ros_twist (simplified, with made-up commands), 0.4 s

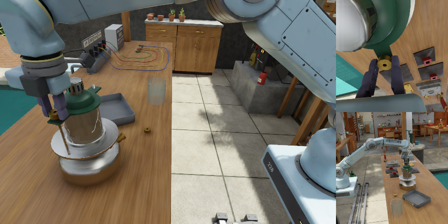R 721 23 234, 0 0 -100, -98 22 0, 25. Base. Camera 504 343 460, -1 -84 -55, -100 -2 5

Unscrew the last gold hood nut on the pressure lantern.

twist: {linear: {x: 0.000, y: -0.009, z: 0.000}, angular: {x: 0.01, y: 0.02, z: 0.90}}
gripper: {position: 0.015}
cmd_vel: {linear: {x: 0.000, y: 0.000}, angular: {z: 0.000}}
